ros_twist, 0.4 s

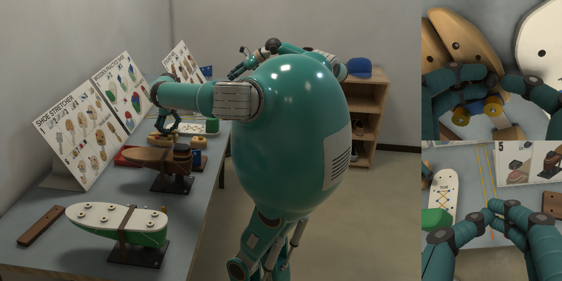R 470 -301 221, 66 39 -64, 51 -86 0, 0, tips 0 -5 145, 12 4 146, -12 4 146. L 550 28 31, 0 5 -100, -6 -100 -5, 13, tips 0 18 128, 12 -13 129, -12 -12 129. Base. Camera -641 1038 834, 60 -64 -48, -73 -68 0

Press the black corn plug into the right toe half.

right_twist: {linear: {x: 0.000, y: 0.000, z: 0.000}, angular: {x: 0.00, y: 0.00, z: 0.00}}
right_gripper: {position: 0.000}
right_thumb: {thumb_x: 0.000, thumb_y: 0.000, thumb_z: 0.000}
right_index: {index_x: 0.000, index_y: 0.000, index_z: 0.000}
right_middle: {middle_x: 0.000, middle_y: 0.000, middle_z: 0.000}
left_twist: {linear: {x: 0.001, y: 0.000, z: 0.047}, angular: {x: 0.00, y: 0.00, z: 0.00}}
left_gripper: {position: 0.021}
left_thumb: {thumb_x: 0.000, thumb_y: -0.005, thumb_z: 0.002}
left_index: {index_x: 0.000, index_y: -0.002, index_z: 0.004}
left_middle: {middle_x: 0.000, middle_y: 0.000, middle_z: 0.002}
cmd_vel: {linear: {x: 0.000, y: 0.000}, angular: {z: 0.000}}
